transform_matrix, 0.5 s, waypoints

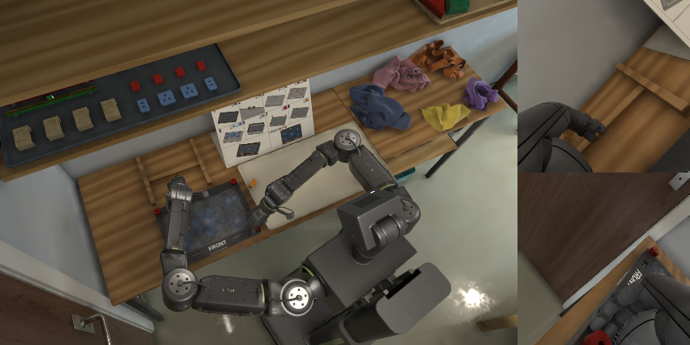R 361 126 52, 2 1 -100, -1 100 1, 23, tips 12 20 104, 20 55 105, 5 57 106, -9 36 47, -18 35 43. L 599 285 124, 0 0 -100, -97 25 0, 81, tips 13 11 103, 20 -89 104, 5 -90 105, -9 -33 55, -18 -33 50. Base. Camera 5 427 1362, 37 -30 -88, -57 -82 4
right matrix: -1.000 -0.010 0.017 0.361 -0.010 1.000 0.007 0.126 -0.017 0.007 -1.000 0.052; gripper: 0.023; thumb: 0.012 0.020 0.104; index: 0.020 0.055 0.105; middle: 0.005 0.057 0.106; ring: -0.009 0.036 0.047; little: -0.018 0.035 0.043
left matrix: -0.253 -0.967 -0.004 0.599 -0.967 0.253 -0.001 0.285 0.002 0.003 -1.000 0.124; gripper: 0.081; thumb: 0.013 0.011 0.103; index: 0.020 -0.089 0.104; middle: 0.005 -0.090 0.105; ring: -0.009 -0.033 0.055; little: -0.018 -0.033 0.050
base: 0.000 0.000 0.000

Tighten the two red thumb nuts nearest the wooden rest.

right matrix: -1.000 -0.010 0.017 0.362 -0.010 1.000 0.008 0.125 -0.017 0.008 -1.000 0.053; gripper: 0.036; thumb: 0.012 0.016 0.104; index: 0.020 0.063 0.105; middle: 0.005 0.064 0.105; ring: -0.009 0.035 0.052; little: -0.018 0.033 0.048
left matrix: -0.253 -0.967 -0.003 0.599 -0.967 0.253 -0.001 0.285 0.002 0.003 -1.000 0.124; gripper: 0.080; thumb: 0.014 0.011 0.103; index: 0.020 -0.089 0.105; little: -0.018 -0.033 0.051
